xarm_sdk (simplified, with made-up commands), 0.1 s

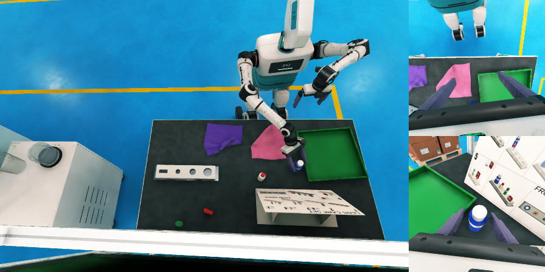R 745 -21 88, 61 31 -73, 45 -89 0, 78. L 438 48 270, 0 0 -100, 0 100 0, 128. Base. Camera 1066 -516 1375, -41 -3 -91, 9 99 -8
right.set_servo_cartesian([744.9, -20.8, 87.7, -179.8, -43.4, 26.9])
right.set_gripper_position(520)
left.set_servo_cartesian([438.2, 48.0, 269.5, -180.0, 0.1, -179.9])
left.set_gripper_position(850)
base.move(0.0, 0.0, 0.0)

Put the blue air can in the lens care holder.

right.set_servo_cartesian([744.9, -20.8, 75.7, -179.9, -43.4, 27.0])
right.set_gripper_position(307)
